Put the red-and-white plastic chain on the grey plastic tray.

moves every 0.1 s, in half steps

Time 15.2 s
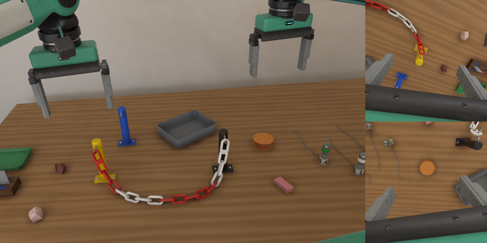C531 R548572419500600500402500478110e626530369 L441575384500600499403500477110e400532301

R501498498500500500460 L501498498500500500460
R497502493502500501460 L501502498503500499460
R489508488503502502460 L500506500503502499460
R475520477506504506475 L498516503507504497500
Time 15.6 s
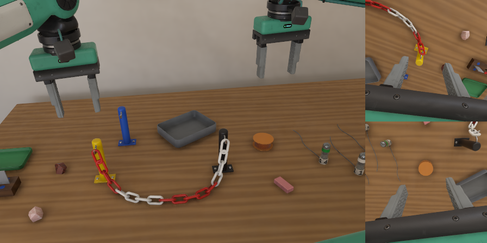C531 R547573418499600501402499478066e626530369 L441575384500600500402500478060e400533301

R459532464509508508500 L497528508510506495500
R443544452512510510500 L495540508516508494500
R431552444515512514500 L496546510520508491500
R427556439516512515500 L494550510521508490500
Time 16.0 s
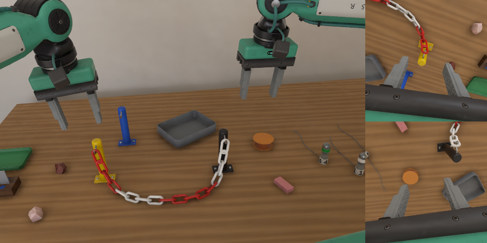C531 R535582409492599510401494485059e626533370 L440583386505599511402507483060e396539297

R427556439516512515500e477512509 L494550513520510491500
R431552444515510514500 L495546511519510493500
R440546450511510512500 L496540510517508492500
R455534462508508510500 L497530508513506494500
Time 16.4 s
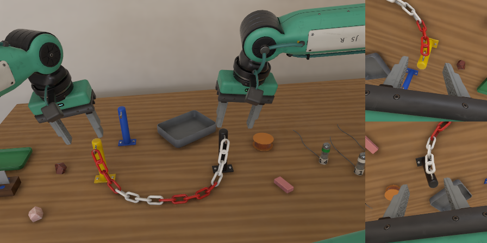C531 R520593398485596521401486492059e621535372 L439594389513596523402515491060e391546292

R471522475506504509500 L500518504509504496500
R488510485504502505500 L502508501
hold
L503498499
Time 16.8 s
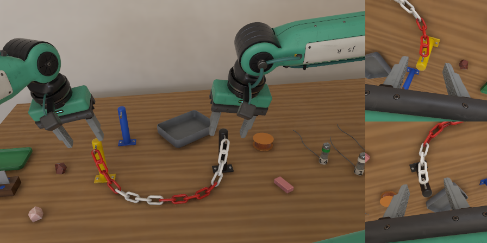C531 R516597394482595525402483494059e618536372 L438597390515595527402517494060e390548291

hold
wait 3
R504498498 L505496496
Le502494501
L504496498
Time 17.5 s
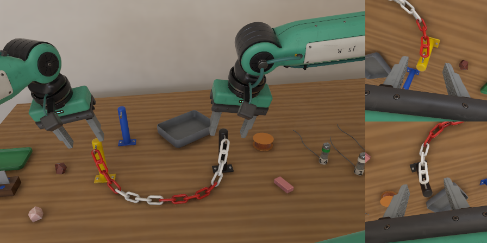C531 R516597394482595525402483494059e619536372 L438597389515595527402517494060e390548291

hold
hold
R502510501 L504512500
R501524506 L508528505
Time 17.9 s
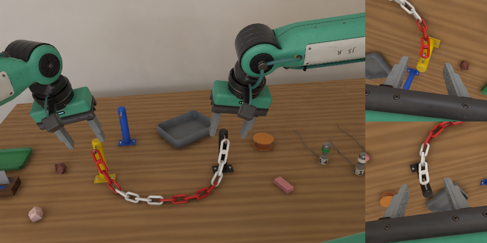C531 R516598395482595525402483494059e619537372 L439598390515595527402517494060e390548291

R499544513 L514550511
R496554517 L516564512
R496550514e488524507 L514558511
R499532509500500500460 L510536506500500500460
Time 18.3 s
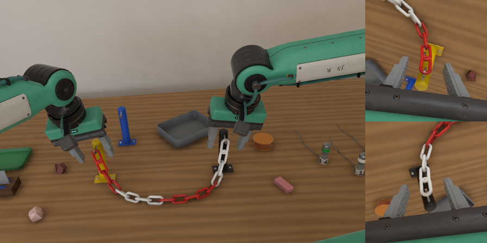C531 R515608398482595524402483494059e617542374 L441610392515595526402517494060e392552294

R501514503502500501460 L508516503503500499460
R503506499502500501460 L506506499502500501460
R501500498500500500468 L503500499500500500464
hold
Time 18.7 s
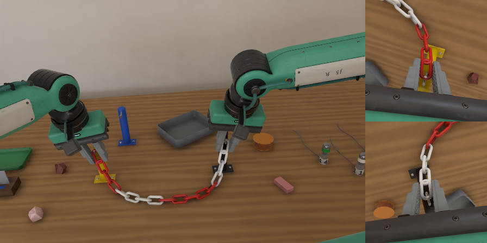C531 R515610398482595525402483494020e616543374 L442612393515595527402517494020e392553295

hold
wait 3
R504490498 L499488497
R505482496 L500480496e502488501
R505478492 L501478491
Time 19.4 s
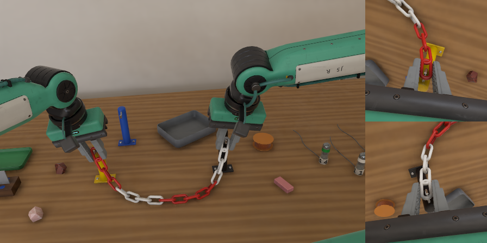C531 R515608398482595525402483494020e617542374 L442610392515595527402518494020e392552295

R504482486 L502482485
R504490474 L503488473
R503492466 L505490465
R495478471501500503500 L512478470501500498500
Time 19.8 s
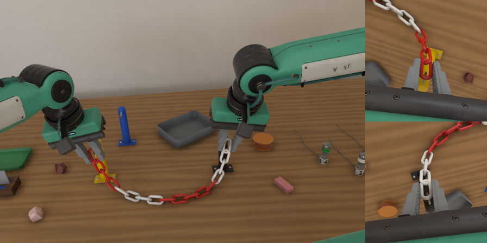C531 R516606393482595525402483494020e618540373 L442607387515595527402518494020e390551291

R487464480501500506500 L522464481503498495500
R479456489502498508500 L528452489503496492500
R473450494501498510500 L532446494504496490500
R463440498501496513500 L540436497505496489500e506480506
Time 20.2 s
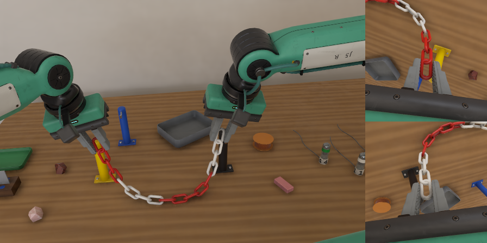C531 R510596391476594525403477493020e617537373 L448597385520593530403524492020e389549289

R456434498504496517500 L549430498506496487500e506478506
R453428503505496518500 L556424502508494484500e510478514
R452426512504496519500 L559422512508492484500e513478520
R457432527504496519500 L558424525508492484500
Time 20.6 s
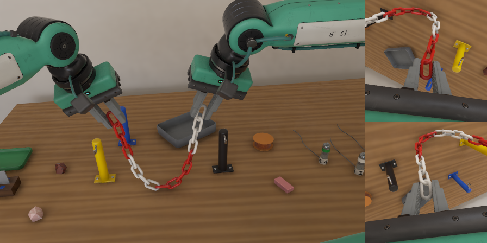C531 R500581393463589527407465489020e613534372 L459582387529589536407535489020e391544291

R463440540504498519500 L557434537508492484500
R471448553504498517500 L555444547510492485500
R479454563505496515500 L550452556509492487500
R489462573506496513500e493508503 L544460566509492489500e535486553
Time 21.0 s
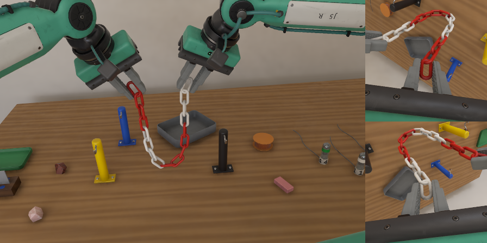C531 R494571405453583529412455486020e611534373 L470571398535583543412545485020e396541299

R497470583505498510500 L543468575508492491500e542486557
R506478594505500510500 L539476584509492494500e549490564
R511482602505500510500 L536482589508492495500e554496568
R514484604506498509500 L535486594508492495500e557502567
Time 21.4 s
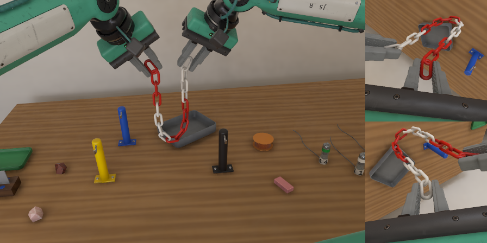C531 R494567423447579530415450484020e610537374 L477567414537580548415549483020e406539311

R514486601505498508500 L535486591508492495500e558500561
R511486595505500508500 L532486584508492495500
R512488586506500506500 L527486577508492495500
R510488573504500505500 L524490567507494497500
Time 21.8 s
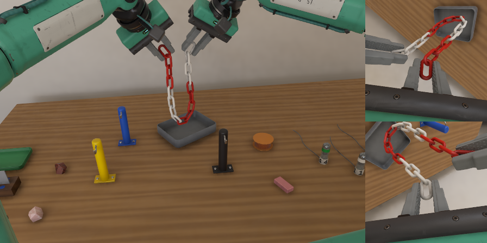C531 R497564446443575532418446481020e604541375 L484564434537576554418554480020e418538323

R508488562504500505500 L519490555507494497500
R505492548 L517492544
R507492538503500502500 L512492534504496498500
R504494524 L509494523
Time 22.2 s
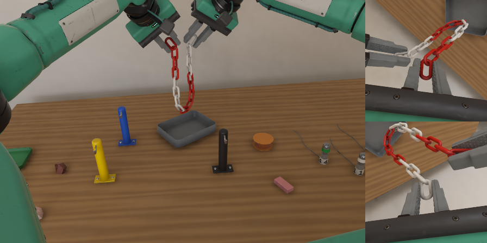C531 R499563456441574533419444480020e597543375 L487563444536574557419556480020e426539330

R503496514502500501500 L506496513503498499500
R501496506
hold
hold
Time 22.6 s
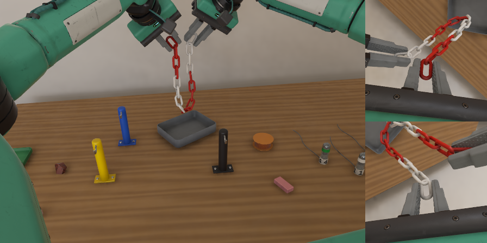C531 R499563458441573533420444479020e596543375 L487562445536573558420556480020e428539331

hold
hold
hold
R500498496
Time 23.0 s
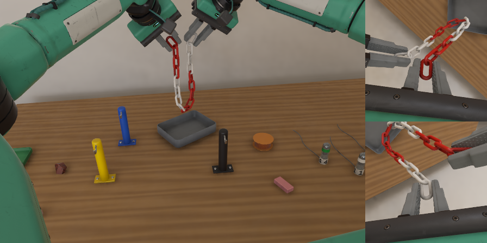C531 R499563458441573533420444479020e596543375 L487562445536573558420556480020e428539331

hold
hold
hold
hold
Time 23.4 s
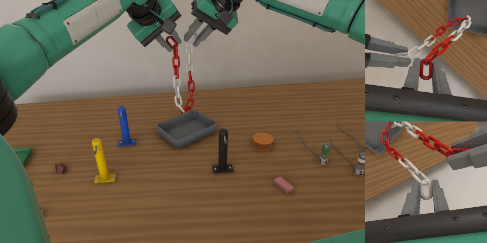C531 R498563458441573533420444479020e596543375 L487562445536573558420556480020e428539331

hold
hold
hold
hold
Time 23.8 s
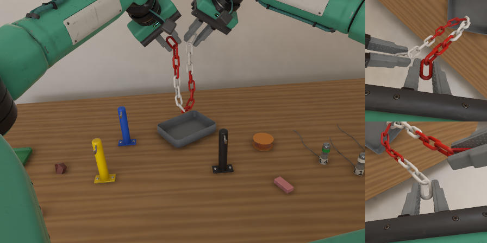C531 R498563458441573533420444479020e596543375 L487562445536573558420556480020e428539331

hold
hold
hold
hold
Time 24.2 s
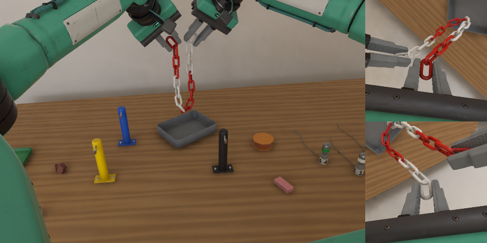C531 R498563458441573533420444479020e596543375 L487562445536573558420556480020e428539331

hold
hold
R502508497 L502508497
R503522495 L502524497e501508503
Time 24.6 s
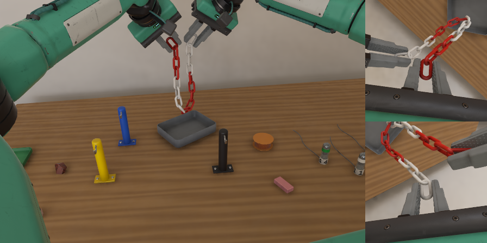C531 R499564457441573533420444479020e596544375 L488564445536573558420556480020e427540331

R504546493 L503548495
R504568493499500502500 L503566495
R502584497 L501584498
R497590501 L496592502
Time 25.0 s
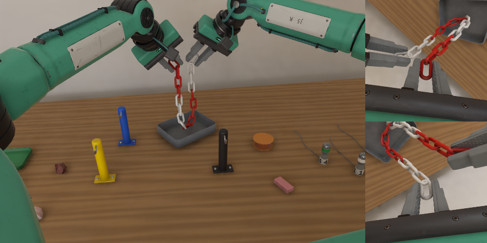C531 R499577457440573533420444480020e600551376 L488577445536573558420556480020e425545331

R490592505 L491592506e500546507
R487590509 L489590510e505542508
R491584506 L490584508
R497584501 L496586502
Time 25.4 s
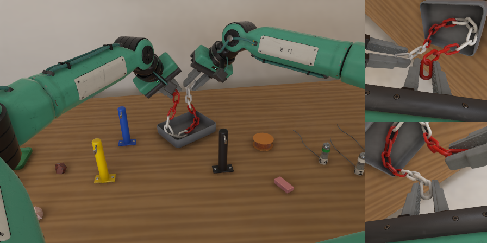C531 R497599459440573533420444480020e597561377 L486599447536573558420556480020e424555331

R505580496 L503578495500498500500
R508576491 L508576491
R509564489 L509566489
R508554491 L507556493e508528505
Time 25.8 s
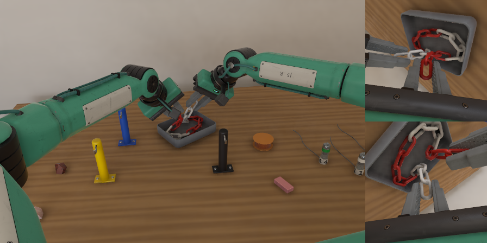C531 R498613458440573533420444480020e599570376 L487613446536573558420556479020e424563331

R504538493 L503536495
R500520496 L502520497
R499506497
L501500498
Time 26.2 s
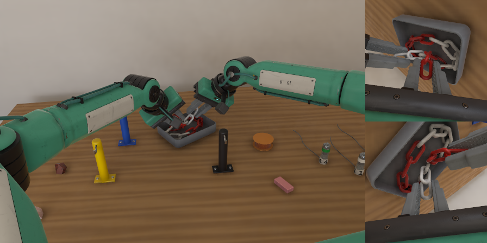C531 R498619458440573533420444480020e599573376 L487619445536573558420556479020e425565332

R502498497
hold
R502498497500500500514 L499496497500500500514
hold
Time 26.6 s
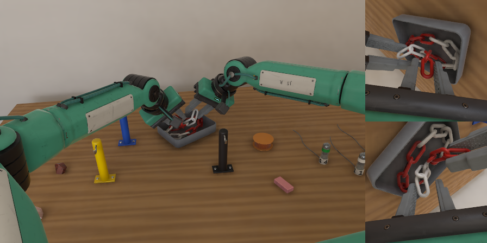C531 R498619458440573533420444480034e599573376 L487619445536573558420556479034e425565332

R502496497 L500496496
hold
R502492497 L500494496
R506484494 L495484492
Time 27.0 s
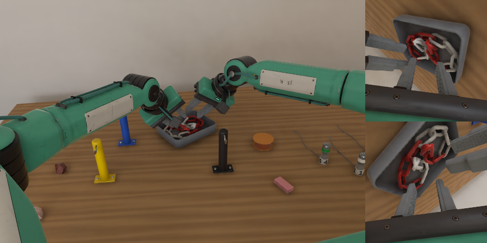C531 R498618457440573533420444480034e600572376 L487618445536573558420556479034e424565331

R515468491 L492468486
R526444486e529470502 L487444475
R535422479502500501526e544458502 L482422465500500500526
R539412475e550458499 L479410458
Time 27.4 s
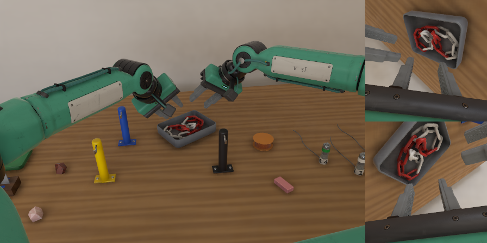C531 R504606454440573534420444479053e607566376 L484606440536573558420556479053e419559328

R542418475 L477418457
R533438481 L483438468
R522460488 L487460480
R509482494 L495484490
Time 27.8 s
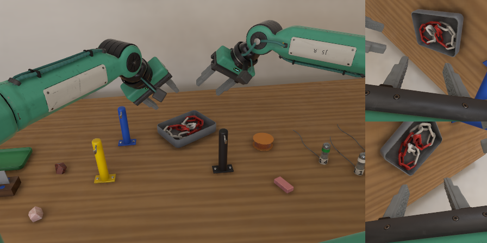C531 R510594451440573534420444479060e616560376 L480594434536573558420556479060e413553322

R504492498
hold
R502498497
hold
hold
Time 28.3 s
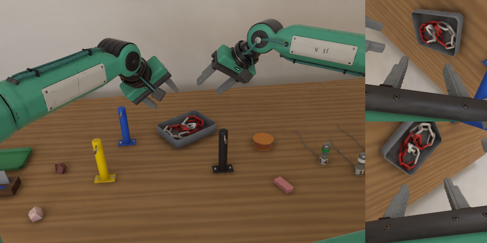C531 R510594451440573533420444479060e617559376 L480594434536573558420556479060e413553322

hold
hold
hold
hold
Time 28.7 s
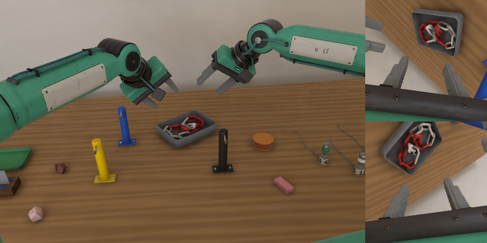C531 R510594451440573533420444479060e617559376 L480594434536573558420556479060e413553322

hold
hold
hold
hold
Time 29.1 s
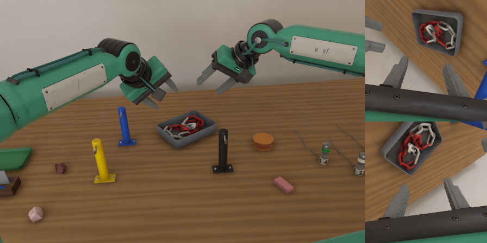C531 R510594451440573533420444479060e617559376 L480594434536573558420556479060e413553322

done
